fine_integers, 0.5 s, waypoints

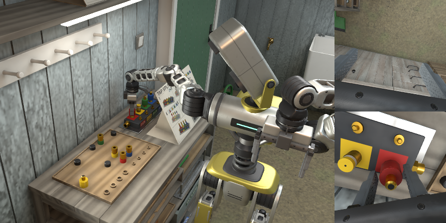R -246 -678 903, 0 0 -100, 88 48 0, 46. L 381 135 1312, 0 0 -100, 0 100 0, 110. Base. Camera 1133 153 1857, -78 -35 -51, -44 90 6
-24562,-67839,90292,15997,26996,10,4551,38069,13534,131159,-8,31398,-9,11000,0,0,0

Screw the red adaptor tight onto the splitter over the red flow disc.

-24616,-67818,90269,450,31412,-41,4551,38078,13545,131130,-13,31411,-10,11000,-100,0,0
